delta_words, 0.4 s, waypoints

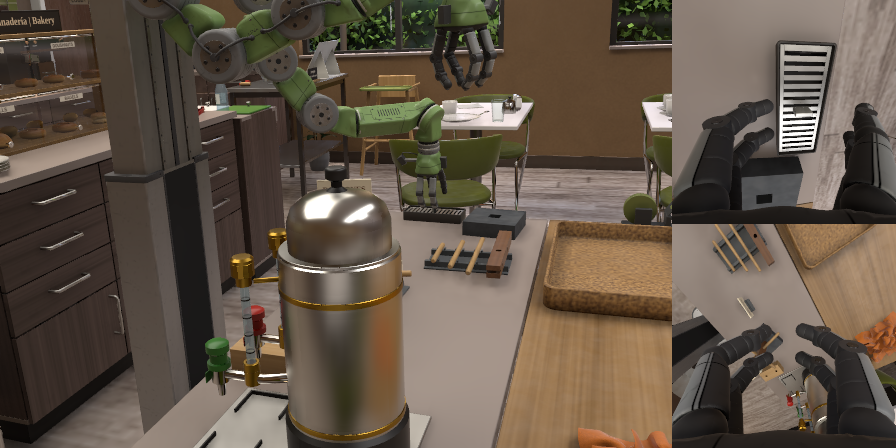R 226 130 1270, 4 100 2, 63 -1 -78, 26, tips 18 -21 147, 18 21 147, -18 21 147, -18 -21 147. L 246 528 1892, 5 99 12, 39 -13 91, 88, tips 19 85 143, 18 -20 147, -18 -19 146, -18 81 144. Base. Camera 1331, -1 29 96, 100 5 0

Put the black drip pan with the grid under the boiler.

R right 0 open 1i500500500m500500500r500500500 L right 1 down 21 away 1 tipaway 1 close 1t500500500i500500500m500500500r500500500
